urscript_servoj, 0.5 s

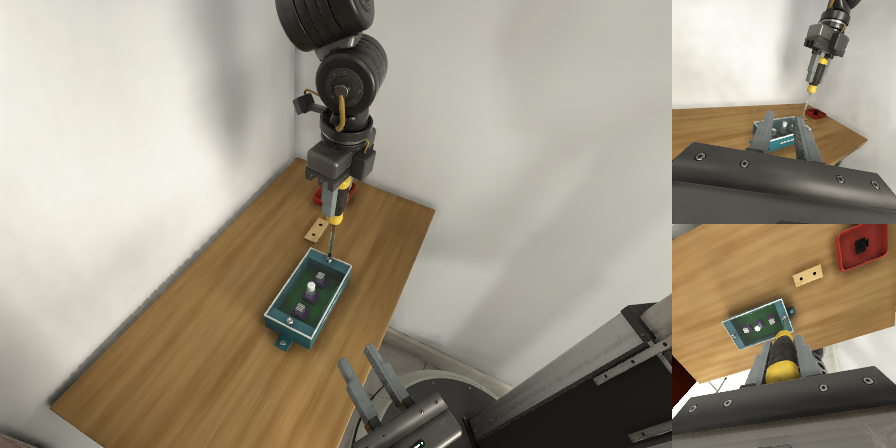R joints 64 50 -102 118 -68 -30 15, 353 -315 939, 0 -1 -100, -66 -75 0, 29. L joints 5 14 -55 72 -17 28 5, 355 -73 896, 34 -94 0, -94 -34 0, 28. Torso joints 945. Camera 450 83 1326, -17 -66 -73, -98 15 10
servoj([1.1092, 0.8700, -1.7798, 2.0545, -1.1910, -0.5238, 0.2676]) # right
rq_move(188) # right
servoj([0.0932, 0.2497, -0.9557, 1.2644, -0.2901, 0.4971, 0.0846]) # left
rq_move(191) # left
set_torso([0.945])

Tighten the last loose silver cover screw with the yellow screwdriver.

servoj([1.1557, 0.8556, -1.8507, 2.0601, -1.1489, -0.5169, -0.9033]) # right
rq_move(255) # right
servoj([0.0936, 0.2497, -0.9557, 1.2636, -0.2904, 0.4979, 0.0848]) # left
